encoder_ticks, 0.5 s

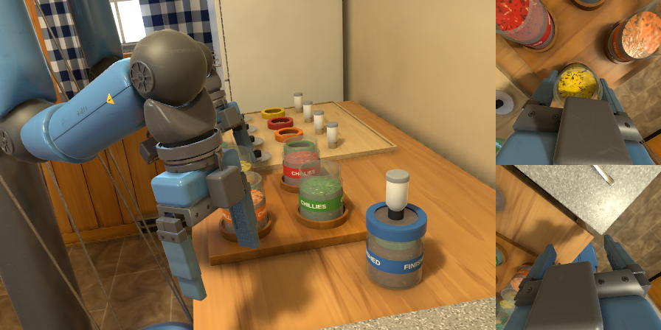R joints 36 -2 116 0 -106 0, 371 -430 125, 11 -8 -99, -60 -80 0, 94. L joints -42 -3 108 0 -85 0, 385 -61 85, 26 -23 -94, -67 -74 0, 77. Torso joints 829. Base. Camera 416 -826 410, -1 92 -39, 99 -4 -10
2463,2026,3370,2048,840,2052,94,1567,2013,3276,2047,1085,2052,77,829,0,0,2048

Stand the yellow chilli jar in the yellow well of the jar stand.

2463,2027,3370,2048,840,2052,94,1567,2013,3273,2047,1089,2051,91,829,0,0,2048
